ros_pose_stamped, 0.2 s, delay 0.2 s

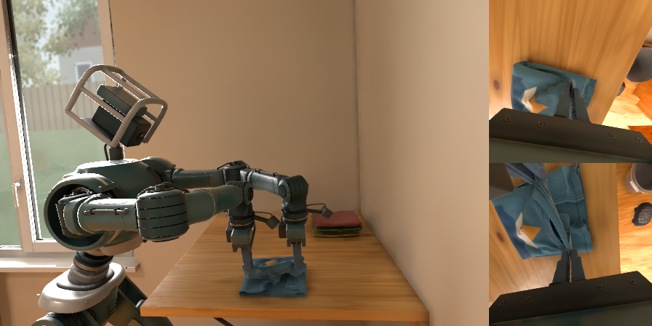R 409 -59 74, 4 21 -98, -1 -98 -21, 5. L 541 -41 72, 1 13 -99, 1 -99 -13, 7. Base. Camera 557 -996 451, -15 98 -11, 99 14 -6
right_pose: {position: {x: 0.4091, y: -0.0587, z: 0.0741}, orientation: {x: -0.994, y: 0.007, z: -0.018, w: 0.108}}
right_gripper: {position: 0.0051}
left_pose: {position: {x: 0.5410, y: -0.0406, z: 0.0722}, orientation: {x: -0.998, y: -0.002, z: -0.006, w: 0.064}}
left_gripper: {position: 0.0065}
base: {forward: 0.0000, left: 0.0000, turn_left: 0.000}

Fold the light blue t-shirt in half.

right_pose: {position: {x: 0.4080, y: -0.0681, z: 0.0595}, orientation: {x: -0.993, y: 0.006, z: -0.020, w: 0.120}}
right_gripper: {position: 0.0070}
left_pose: {position: {x: 0.5410, y: -0.0463, z: 0.0610}, orientation: {x: -0.997, y: -0.003, z: -0.006, w: 0.071}}
left_gripper: {position: 0.0075}
